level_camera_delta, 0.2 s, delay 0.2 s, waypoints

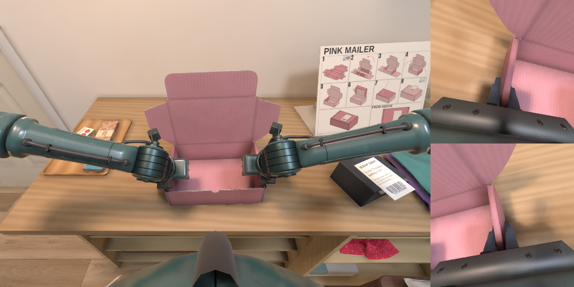R 119 465 364, -4 85 53, 100 3 3, 12. L -120 480 358, 2 85 52, 100 -4 3, 9. Base. Head 0 45. Camera 505, 0 70 71, 100 0 0

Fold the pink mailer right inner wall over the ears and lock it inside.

R501503501500500497496 L497503500501499504492 B499500500
